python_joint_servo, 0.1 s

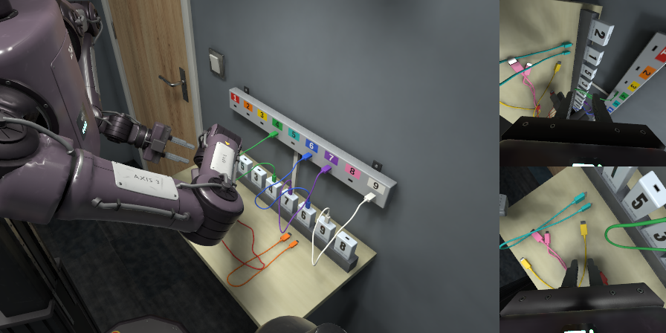R joints 54 -3 -92 71 -55 -28 65, 374 184 59, 5 32 -95, 99 -10 2, 18. L joints 10 81 -102 127 65 -14 -20, 315 280 151, 86 -14 -49, 50 34 80, 36. Torso joints 947. Base. Camera 280 -587 796, 20 75 -63, 97 -26 0
right.servo_j([0.950, -0.046, -1.613, 1.244, -0.964, -0.494, 1.141])
right.gripper.move(0.018)
left.servo_j([0.174, 1.420, -1.775, 2.211, 1.143, -0.249, -0.343])
left.gripper.move(0.036)
torso.move(0.947)
base.move(0.000, 0.000, 0.000)

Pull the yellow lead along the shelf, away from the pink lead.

right.servo_j([0.934, -0.209, -1.607, 0.990, -1.002, -0.489, 1.165])
left.servo_j([0.173, 1.416, -1.775, 2.214, 1.145, -0.251, -0.349])
